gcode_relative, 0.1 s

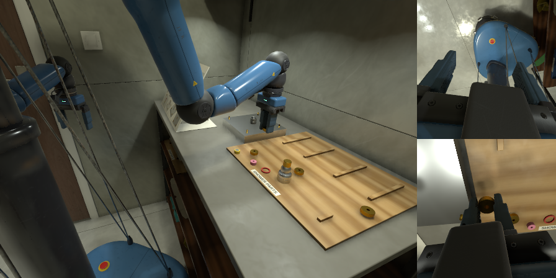R 427 -465 74, 0 0 -100, -70 -71 0, 25. L 242 260 46, 0 0 -100, 25 -97 0, 94. Base. Camera -293 -485 377, 84 29 -46, 33 -94 1

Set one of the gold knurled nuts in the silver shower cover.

T1 G91 G1 X20.5 Y4.5 Z3.9 A0.0 B0.0 C5.3 S0.0
